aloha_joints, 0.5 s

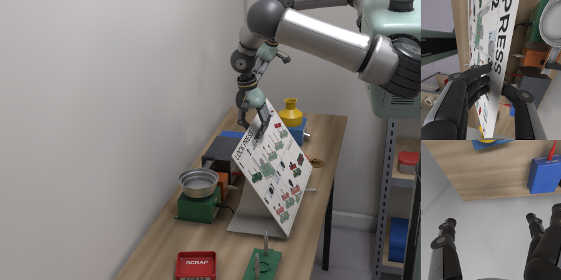R joints 118 90 -118 117 -77 -24 39, 466 -544 274, 36 -27 -89, 30 94 -16, 126, tips 0 -76 145, 23 102 129, 0 74 147, -23 102 129. L joints 111 -5 -118 90 -61 31 -5, 439 -71 251, -17 3 -98, 97 -18 -17, 2, tips 0 11 145, 23 -8 146, 0 -9 147, -23 -9 146. Torso joints 848. Base. Camera 336 1607 1056, 13 -89 -44, -99 -13 -4
[1.938, -0.092, -2.051, 1.575, -1.071, 0.534, -0.089, 0.02, 0.000, 0.011, 0.145, 0.023, -0.008, 0.146, 0.000, -0.009, 0.147, -0.023, -0.009, 0.146, 2.058, 1.578, -2.062, 2.035, -1.344, -0.416, 0.680, 1.00, 0.000, -0.076, 0.145, 0.023, 0.102, 0.129, 0.000, 0.074, 0.147, -0.023, 0.102, 0.129, 0.848, 0.000, 0.000, 0.000]

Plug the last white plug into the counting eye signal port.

[1.932, -0.092, -2.054, 1.578, -1.069, 0.528, -0.087, 0.13, 0.000, 0.019, 0.145, 0.023, -0.017, 0.146, 0.000, -0.018, 0.147, -0.023, -0.017, 0.147, 2.059, 1.579, -2.060, 2.037, -1.346, -0.416, 0.680, 1.00, 0.000, -0.076, 0.145, 0.023, 0.101, 0.130, 0.000, 0.074, 0.147, -0.023, 0.102, 0.129, 0.847, 0.000, 0.000, 0.000]
